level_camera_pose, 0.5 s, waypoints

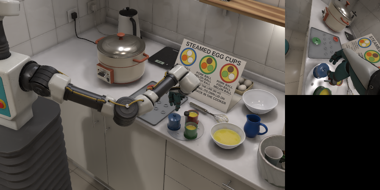R 160 1107 1429, 0 100 -1, -31 1 95, 28, tips 15 25 124, 24 69 125, 6 68 125, -10 40 65, -22 40 58. Base. Camera 1236, 0 59 81, 100 0 0
R540777607500600499469501595028t500500500i500500500m500500500r500500500l500500500 B500500500

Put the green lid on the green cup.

R532775630499600500528500596028m500499500l501500501
